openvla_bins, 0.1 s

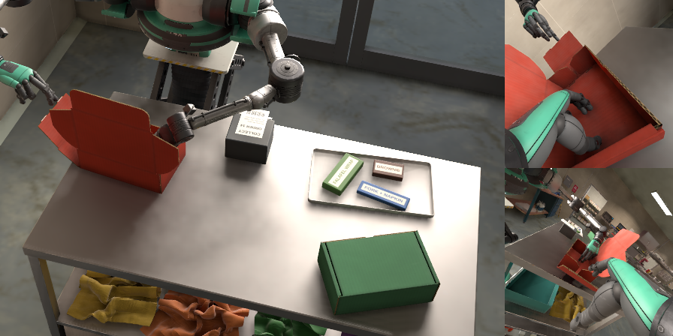R -591 -188 1976, 30 75 59, 88 1 -47, 96, tips 16 -11 123, 22 104 125, 6 98 126, -10 40 66, -21 39 59. L -285 -7 1980, -6 69 72, 94 29 -20, 52, tips 15 -13 125, 24 -81 126, 6 -80 125, -10 -41 66, -21 -39 60. Base. Camera 1474, 5 -68 -73

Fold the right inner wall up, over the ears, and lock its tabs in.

128 128 128 128 128 128 255 128 128 128 128 128 128 128 128 128 128 128 128 128 128 128 128 128 128 128 128 128 138 128 128 128 128 128 128 128 128 128 128 128 128 128 128 128 128 128 128
